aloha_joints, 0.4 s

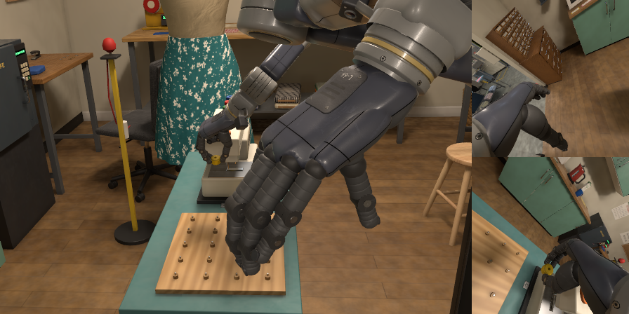R joints 61 85 -119 106 30 -63 77, 485 -320 186, -1 -25 -97, 98 -17 3, 18, tips 15 30 124, 24 62 125, 6 63 125, -10 41 57, -22 41 52. L joints -3 106 73 106 -72 -100 -83, 379 470 451, 0 0 -100, -96 -29 0, 96, tips 15 12 123, 21 -106 124, 4 -106 125, -13 -107 122, -28 -104 102. Torso joints 671. Base. Camera 437 805 661, 0 -92 -39, -100 2 -4
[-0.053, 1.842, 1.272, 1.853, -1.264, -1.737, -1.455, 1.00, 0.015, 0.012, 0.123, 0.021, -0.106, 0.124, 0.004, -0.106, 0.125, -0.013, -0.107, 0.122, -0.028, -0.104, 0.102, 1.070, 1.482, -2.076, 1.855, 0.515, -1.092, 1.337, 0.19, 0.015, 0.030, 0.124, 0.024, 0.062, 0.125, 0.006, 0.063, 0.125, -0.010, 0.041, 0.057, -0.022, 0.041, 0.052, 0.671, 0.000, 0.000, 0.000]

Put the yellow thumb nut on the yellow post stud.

[-0.055, 1.842, 1.278, 1.857, -1.263, -1.730, -1.458, 1.00, 0.015, 0.012, 0.123, 0.021, -0.106, 0.124, 0.004, -0.106, 0.125, -0.013, -0.107, 0.122, -0.028, -0.104, 0.102, 1.341, 1.738, -1.946, 1.887, 0.940, -0.783, 0.997, 0.03, 0.017, 0.046, 0.119, 0.023, 0.053, 0.122, 0.006, 0.056, 0.122, -0.010, 0.042, 0.056, -0.021, 0.042, 0.051, 0.673, 0.000, 0.000, 0.000]
